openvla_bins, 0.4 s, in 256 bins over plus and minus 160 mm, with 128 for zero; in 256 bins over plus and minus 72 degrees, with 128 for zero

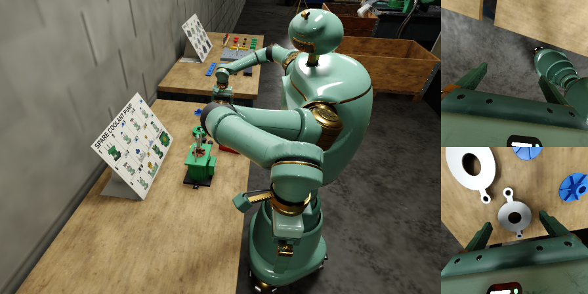R 9 -252 1589, -2 78 63, -99 -11 11, 100. L 118 193 550, -1 78 63, 10 -62 78, 110. Base. Camera 853, 2 -78 -63

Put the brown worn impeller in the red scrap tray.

118 137 66 128 128 128 145 128 128 128 128 128 128 255 128 128 128
